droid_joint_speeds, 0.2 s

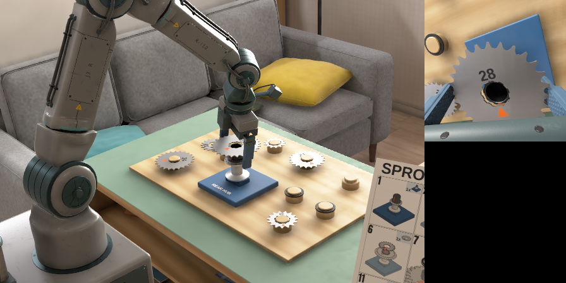R joints -4 18 -16 116 27 48 -15, 501 -16 118, 7 25 -97, -24 -93 -26, 109. Torso joints 530. Base. Camera -430 -1121 850, 55 71 -44, 77 -64 -6

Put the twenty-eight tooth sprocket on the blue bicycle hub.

[0.01, 0.01, 0.00, 0.01, 0.01, -0.02, -0.02, 0.09, 0.000, 0.000, 0.000, 0.00]
